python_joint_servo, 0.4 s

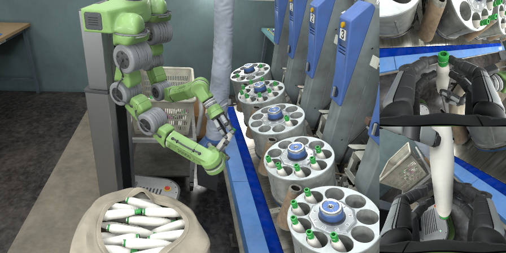R joints 26 -18 62 38 112 -139 64, 434 -144 751, 2 90 -44, 86 -24 -44, 33, tips 18 -23 146, 18 25 146, -18 26 146, -18 -23 145. L joints -39 -21 42 98 151 85 -73, 483 -103 837, 62 -40 -68, -11 -89 43, 14, tips 18 16 145, 18 -15 144, -18 -19 146, -18 20 146. Torso joints 607. Base. Camera 464 -1323 1566, -12 86 -50, 99 15 3
right.servo_j([0.456, -0.317, 1.086, 0.669, 1.963, -2.428, 1.123])
right.gripper.move(0.033)
right.move_thumb(0.018, -0.023, 0.146)
right.move_index(0.018, 0.025, 0.146)
right.move_middle(-0.018, 0.026, 0.146)
right.move_ring(-0.018, -0.023, 0.145)
left.servo_j([-0.678, -0.370, 0.729, 1.714, 2.635, 1.481, -1.275])
left.gripper.move(0.014)
left.move_thumb(0.018, 0.016, 0.145)
left.move_index(0.018, -0.015, 0.144)
left.move_middle(-0.018, -0.019, 0.146)
left.move_ring(-0.018, 0.020, 0.146)
torso.move(0.607)
base.move(0.000, 0.000, 0.000)

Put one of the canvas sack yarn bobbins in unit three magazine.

right.servo_j([0.457, -0.317, 1.087, 0.668, 1.965, -2.429, 1.122])
right.gripper.move(0.041)
right.move_thumb(0.018, -0.029, 0.146)
right.move_index(0.018, 0.031, 0.146)
right.move_middle(-0.018, 0.032, 0.146)
right.move_ring(-0.018, -0.029, 0.146)
left.servo_j([-0.678, -0.370, 0.729, 1.714, 2.635, 1.479, -1.275])
left.gripper.move(0.000)
left.move_thumb(0.018, 0.004, 0.140)
left.move_index(0.018, 0.001, 0.138)
left.move_middle(-0.018, 0.002, 0.137)
left.move_ring(-0.018, -0.002, 0.137)
